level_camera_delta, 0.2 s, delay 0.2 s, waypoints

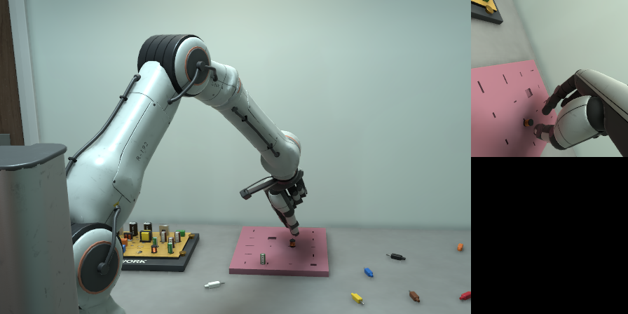R 140 513 1416, 38 91 18, -27 -8 96, 7, tips 30 45 178, 30 90 178, 8 57 91, -14 53 84, -30 54 77. Base. Camera 593, -1 23 97, 100 3 0

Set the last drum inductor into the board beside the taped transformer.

R502505501496472514501t500500500m500500500r500500500l501500500 B500500500
